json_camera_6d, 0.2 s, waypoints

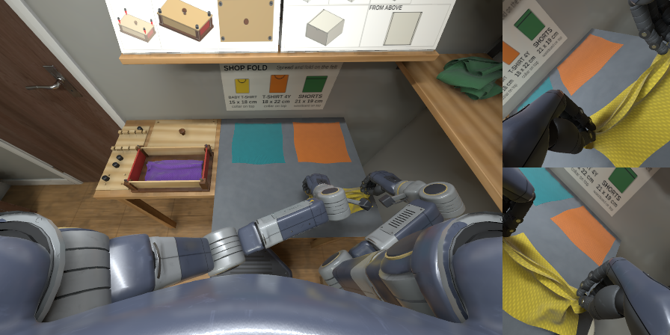R 429 88 677, 0 50 87, -17 -85 49, 0, tips 14 44 124, 23 53 125, 1 50 127, -13 47 121, -28 49 110. L 245 97 695, 0 49 87, -18 86 -48, 0, tips 15 -39 125, 21 -50 126, 4 -48 126, -12 -47 122, -28 -49 109. Base. Head 0 60. Camera 724, 0 -50 -87
{"right": {"position": [0.429, 0.088, 0.677], "rotation": [-0.985, 0.147, -0.085, -0.170, -0.853, 0.493], "gripper": 0.000, "thumb": [0.014, 0.044, 0.124], "index": [0.023, 0.053, 0.125], "middle": [0.001, 0.050, 0.127], "ring": [-0.013, 0.047, 0.121], "little": [-0.028, 0.049, 0.110]}, "left": {"position": [0.245, 0.097, 0.695], "rotation": [0.984, 0.152, -0.090, -0.177, 0.859, -0.480], "gripper": 0.000, "thumb": [0.015, -0.039, 0.125], "index": [0.021, -0.050, 0.126], "middle": [0.004, -0.048, 0.126], "ring": [-0.012, -0.047, 0.122], "little": [-0.028, -0.049, 0.109]}, "base": [0.000, 0.000, 0.000], "head": [0.001, 1.048]}

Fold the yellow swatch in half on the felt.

{"right": {"position": [0.416, 0.080, 0.661], "rotation": [-0.986, 0.145, -0.087, -0.169, -0.853, 0.494], "gripper": 0.000, "thumb": [0.019, 0.077, 0.105], "index": [0.020, 0.036, 0.116], "middle": [0.005, 0.038, 0.120], "ring": [-0.013, 0.047, 0.122], "little": [-0.028, 0.050, 0.110]}, "left": {"position": [0.234, 0.087, 0.677], "rotation": [0.984, 0.153, -0.088, -0.176, 0.858, -0.482], "gripper": 0.000, "thumb": [0.020, -0.077, 0.104], "index": [0.019, -0.028, 0.114], "middle": [0.005, -0.036, 0.120], "ring": [-0.012, -0.047, 0.122], "little": [-0.028, -0.050, 0.109]}, "base": [0.000, 0.000, 0.000], "head": [0.001, 1.048]}
